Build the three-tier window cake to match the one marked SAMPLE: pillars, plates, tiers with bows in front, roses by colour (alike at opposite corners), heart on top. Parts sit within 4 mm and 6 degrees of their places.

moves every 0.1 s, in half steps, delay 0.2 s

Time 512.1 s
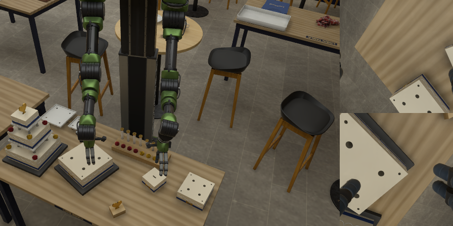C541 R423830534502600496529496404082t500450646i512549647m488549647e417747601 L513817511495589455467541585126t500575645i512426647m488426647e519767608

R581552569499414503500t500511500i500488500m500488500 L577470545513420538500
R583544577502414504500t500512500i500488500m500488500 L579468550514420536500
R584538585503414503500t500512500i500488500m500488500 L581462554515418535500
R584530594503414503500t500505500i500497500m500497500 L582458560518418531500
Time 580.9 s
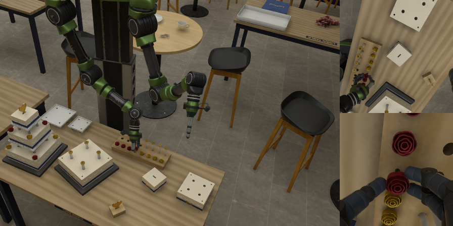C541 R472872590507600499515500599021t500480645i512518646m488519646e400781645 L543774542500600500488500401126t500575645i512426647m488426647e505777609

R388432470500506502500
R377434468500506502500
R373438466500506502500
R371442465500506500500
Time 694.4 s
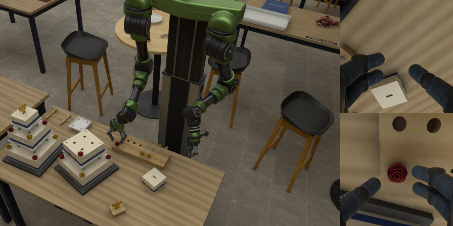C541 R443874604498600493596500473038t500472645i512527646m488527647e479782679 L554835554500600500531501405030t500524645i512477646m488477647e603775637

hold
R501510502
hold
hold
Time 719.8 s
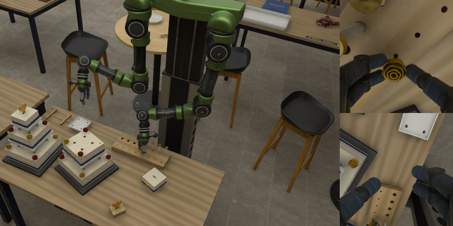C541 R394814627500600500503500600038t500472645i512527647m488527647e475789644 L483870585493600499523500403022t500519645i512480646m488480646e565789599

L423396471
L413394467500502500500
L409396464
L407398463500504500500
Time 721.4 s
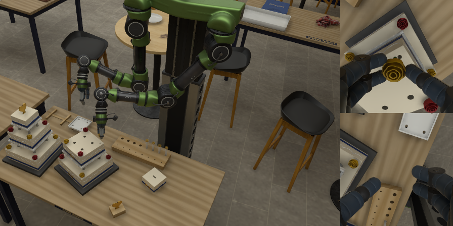C541 R394814627500600500503500600038t500472645i512527647m488527647e476789644 L427820562493600499519500402020t500518645i512480646m488482646e513768591

Lt500497499i500505498m500501500
hold
L503500501
hold
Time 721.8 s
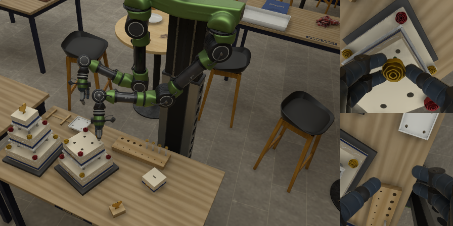C541 R394814627500600500503500600038t500472645i512527647m488527647e476789644 L426822561493600499518500402021t500519645i512480646m488482646e512768590

hold
L507502497503500501500
L510508493506500499500
L510512493
L507514497
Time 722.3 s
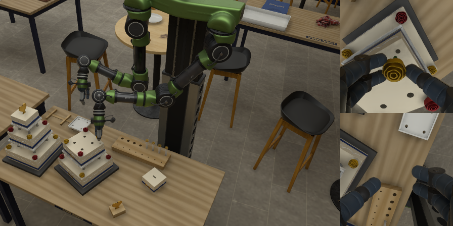C541 R394814627500600500503500600038t500472645i512527647m488527647e476789644 L426822561492600500518501402022t500519645i512480646m488481646e513768590

L504516498
L503516501
L503518501t500495499m500504499
L503520501
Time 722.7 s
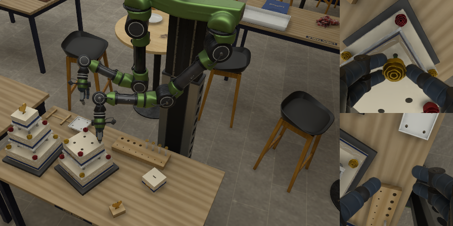C541 R394814627500600500503500600038t500472645i512527647m488527647e476789644 L427825560493600502518503402022t500519645i512480646m488480647e513768589

L504522500
L503522501
L503522501t500494498i500505499
L503518501
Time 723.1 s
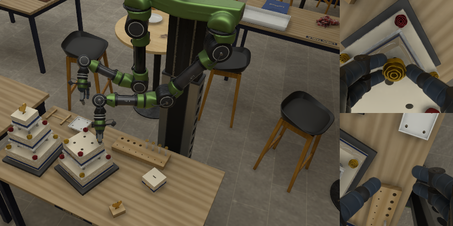C541 R394814627500600500503500600038t500472645i512527647m488527647e476789644 L427828560493600502518503402022t500519645i512480646m488481647e513768589

L503510501m500505499
Li500506498m500505498
Lt500494498
Lm500506498
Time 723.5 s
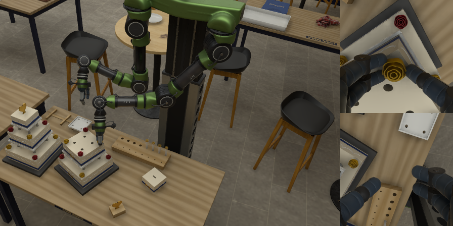C541 R394814627500600500503500600038t500472645i512527647m488527647e476789644 L427831560493600502518503402022t500519645i512480646m488481647e513768589

Lt500493498
hold
Lt500495499i500505499m500504499
Lt500498500i500502500m500501500
Lt500501500i500499500m500499500
L503500501t500502500i500498500m500498500
Lt500503500i500497500m500497500
Lt500505500i500496500m500496500
Lt500508500i500494500m500495500
Lt500506500i500496500
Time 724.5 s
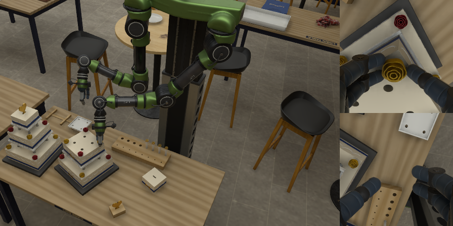C541 R394814627500600500503500600038t500472645i512527647m488527647e476789644 L427831560493600502518503402028t500522645i512477646m488477646e513768589

hold
hold
hold
R513502494500496500500t500501500i500499500m500499500 L503484501
R526506484502490499500t500505499i500496499m500496499 L504472500
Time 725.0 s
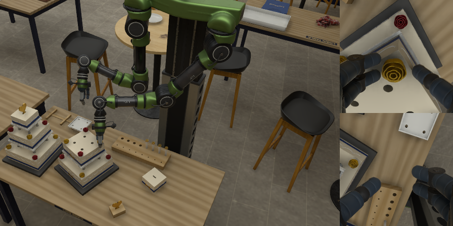C541 R394814627500600500503500600038t500472645i512527647m488527647e476789644 L427831560493600502518503402038t500528645i512473646m488473647e513768589

R549512467504480498500t500501500i500499500m500499500 L508458494504498498500
R569516454506470495500t500504499i500497499m500496499 L518452486509496496500
R590524438508462494500t500501500i500498500m500498500 L538452463517490490500
R607528426507456492500t500502500 L562458442525484487500
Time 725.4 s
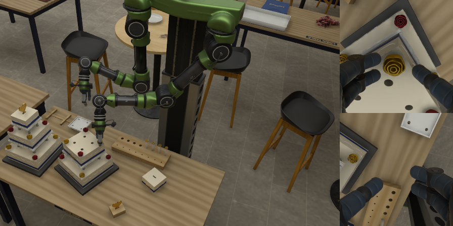C541 R400816623501600502495498600033t500475645i512525646m488525646e480789644 L427826559494600503519504402038t500528645i512473646m488473647e513768589

R618532421509452490500t500505499i500496499m500497499 L583466421528480483500
R622532419509450490500t500501500i500499500m500499500 L600474411527478481500
R624534420510450487500t500499501i500500501 L613480410523476483500
R628534423509450485500t500497501m500501501 L622484415519476485500
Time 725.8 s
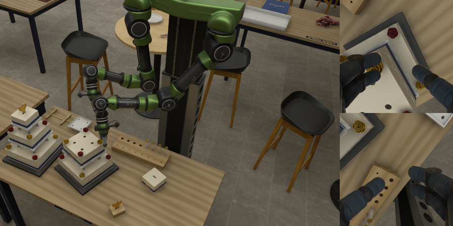C541 R417820611504600508470493595026t500479644i512522646m488522646e488787650 L438820548500599516529515406038t500528645i512473646m488473647e515769581

R631536426509450485500 L629486425512478488500
R633536430506452484500 L635488435505480491500
R636538437505456487500 L640490446498482495500
R641538443503458488500 L644492455494484496500
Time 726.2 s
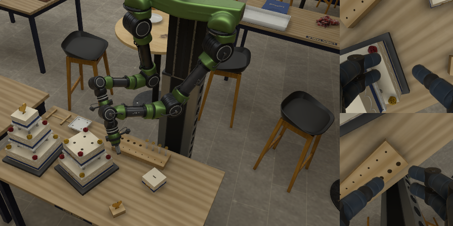C541 R437826598508598516445491583030t500476645i512523647m488523647e488786658 L458818536504597525542521412038t500528645i512473646m488473647e525773575

R643540453498462490500 L648494464490484498500
R648540462494464492500 L649494471487486499500
R648540473489468496500 L650494477487486499500
R650540483488472497500 L651494480485486500500
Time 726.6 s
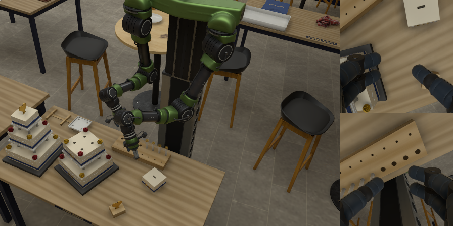C541 R458832590509598519428493569030t500476645i512523647m488523647e484785666 L480817529503598521550517415038t500528645i512473646m488473647e540781578

R651542489485474500500 L650494483487486499500
R651542494485476500500 L651496485487488499500
R650542497483478501500 L650496488488488499500
R649544501485478500500 L651496489488488499500
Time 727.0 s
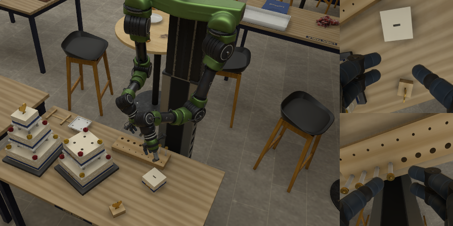C541 R482839587506599514418497557030t500476645i512523647m488523647e474784675 L504816525501599514556511418038t500528645i512473646m488473647e556787585

R650546503486480502500 L651494489489486500500
R648548504484480503500 L650494492489486500500
R636550505484482503500 L650494492491486500500
R619552506486484502500 L651496494493488499500
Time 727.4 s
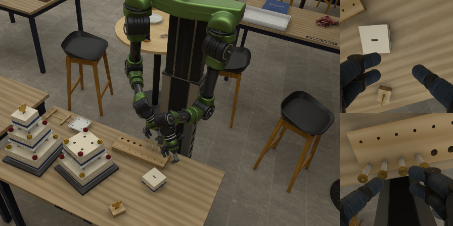C541 R505846587502600507412498547030t500476645i512523647m488523647e461784673 L528816523500600508562507422038t500528645i512473646m488473647e568789595

R585548504489490500500 L651496494493488499500
R552542503494494501500 L651496494492488497500
R524528500 L651494494492486497500
L648494493494486496500
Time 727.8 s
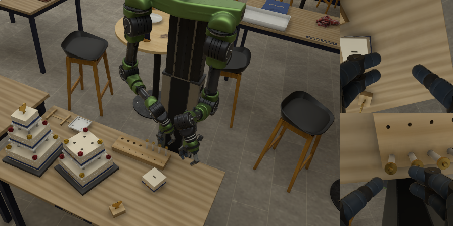C541 R520854587500600501409499540030t500476645i512523647m488523647e456785665 L551815522499600504567504426038t500528645i512473646m488473647e575789605

R503506501 L637494493495488498500
L620496494495490498500
L594496495495492498500
L569498498
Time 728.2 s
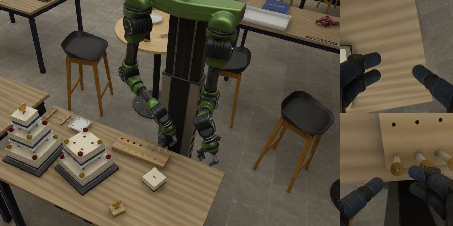C541 R521856587500600501408500540030t500476645i512523647m488523647e457786664 L573814520499600502572502431038t500528645i512473646m488473647e573788612

L539500500
L520500500499498498500
hold
hold
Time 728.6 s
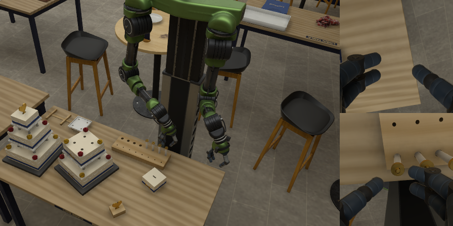C541 R521856587500600501408500540030t500476645i512523647m488523647e457786664 L582814520500600500574500432038t500528645i512473646m488473647e572788613

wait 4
L499498503
hold
hold
R499508498 L499500503
R497518497
R497532497
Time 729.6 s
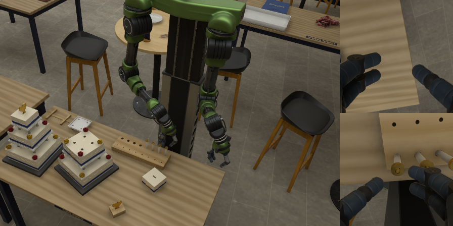C541 R521856587500600501408500540030t500476645i512523647m488523647e457786664 L582814520500600500574500433038t500528645i512473646m488473647e572788612

R497542499
R500540500
R500534500497502499500
hold
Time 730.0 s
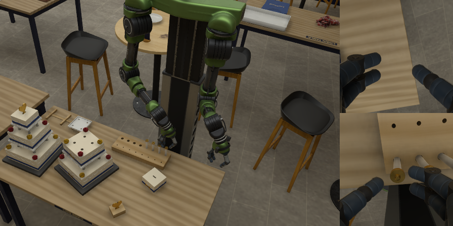C541 R521862587500600501408500540030t500476645i512523647m488523647e458786663 L582814520500600500574500433038t500528645i512473646m488473647e572788613

R499512503
R499504503500500500500
hold
hold
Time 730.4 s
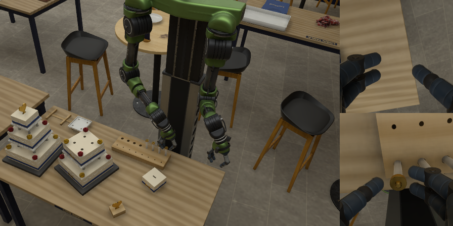C541 R521865587500600500409500541030t500476645i512523647m488523647e458786663 L582814520500600500574500433038t500528645i512473646m488473647e572788613

hold
Rt500508500i500494500m500491500
Rt500510500m500490500
Rt500505500i500494500m500495500
Rt500505500i500494500m500495500
Rt500505498i500495498m500495498
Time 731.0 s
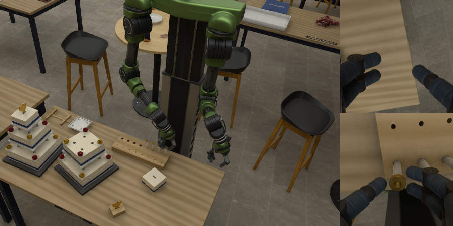C541 R521865587500600500409500541017t500483646i512518647m488516647e458786663 L582814520500600500574500433038t500528645i512473646m488473647e572788613

Rt500510496i500492497m500491497
R501492502t500508496i500495497m500493497
R501482502t500508497i500495498m500492497
R501466502t500509496i500494497m500491496
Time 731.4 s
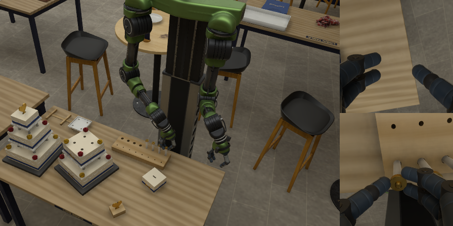C541 R521865587500600500409500541012t500485645i512514646m488515647e458786663 L582814520500600500574500433038t500528645i512473646m488473647e572788613

R500454500t500510496i500493498m500490496
R491442495497502499500t500511495i500492497m500489496
R475430483497506497500t500512495m500488496
R448420473494512496500t500513495i500491497
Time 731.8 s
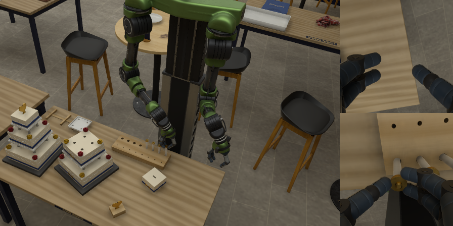C541 R521860587500600500409500541011t500486644i512514646m488515646e457786664 L582814520500600500574500433038t500528645i512473646m488473647e572788613

R422416467496516495500m500487495
R398416469497520497500t500514494i500490496m500486494
R385418473501522497500t500515493i500489495m500485493
R376422479502524499500i500488495m500484493
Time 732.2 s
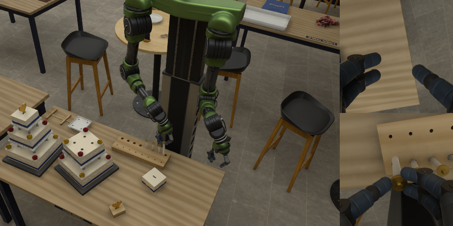C541 R512847582503600497411503546010t500486644i512514646m488515647e459784671 L582814520500600500574500433038t500528645i512473646m488473647e572788613

R373426480504524500500
R370430484505524502500t500516492
R368432485505524502500
R367432487506524504500m500484493
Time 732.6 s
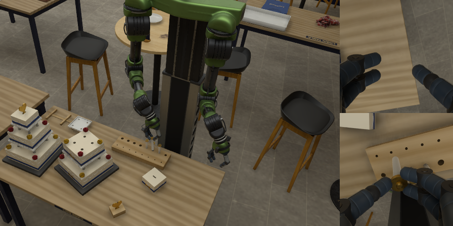C541 R493835578504600498418504557010t500487644i512513645m488514646e469784675 L582814520500600500574500433038t500528645i512473646m488473647e572788613

R365434488506526504500i500488495m500483493
R365436488508526503500
R363438487508526503500t500517492i500487494m500482492
R362438485508524503500i500487495
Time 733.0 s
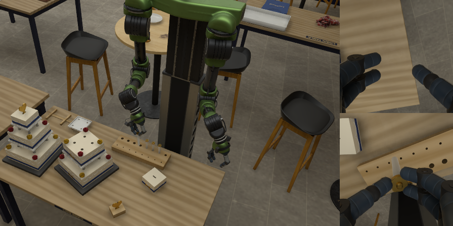C541 R472825576503600500427502568010t500487644i512513645m488514646e478785669 L582814520500600500574500433038t500528645i512473646m488473647e572788613

R362440485506524504500
R361442483506524504500
R360444481505526502500
R359448478505526502500
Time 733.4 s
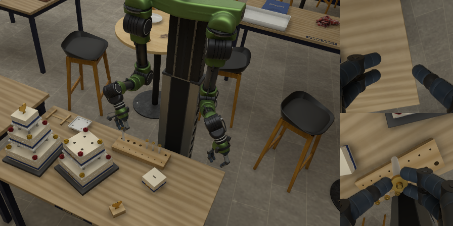C541 R451815574503600503436499577010t500487644i512513646m488514646e477788655 L582814520500600500574500433038t500528645i512473646m488473647e572788613

R357454474503526503500
R357464470502526505500
R359472464500526504500
R360482462498526505500
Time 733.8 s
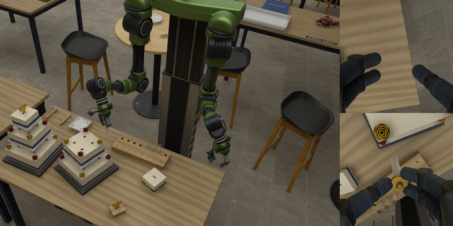C541 R429807570503600505448497585010t500487644i512513646m488514646e467789639 L582814520500600500574500433038t500528645i512473646m488473647e572788613

R360492457495524504500
R369500458494522505500
R384506460494520505500
R410512470494516505500
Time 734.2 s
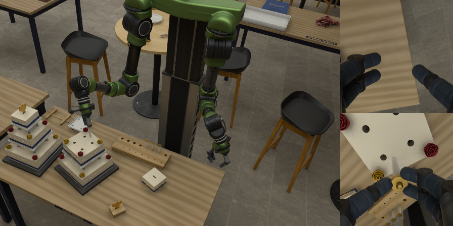C541 R407805564502600504460497592010t500487644i512513646m488514646e454786629 L582814520500600500574500433038t500528645i512473646m488473647e572788613

R443520481
R472522491495506504500
hold
hold
